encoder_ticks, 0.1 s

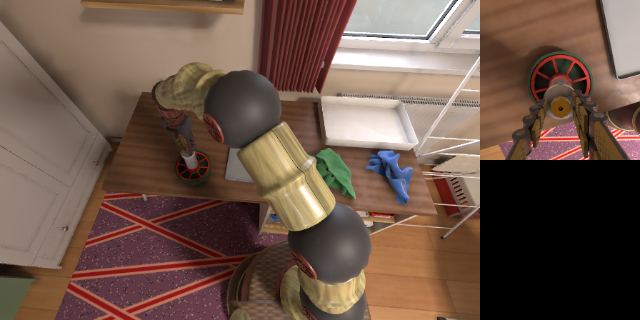R joints -40 26 26 77 0 51 -120, 532 422 186, 0 0 -100, -34 -94 0, 38. Torso joints 249. Camera 45 198 929, 50 1 -86, 2 -100 0
1593,2344,2341,2921,2048,2631,678,38,249

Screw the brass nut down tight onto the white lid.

1593,2345,2340,2920,2048,2632,678,16,249
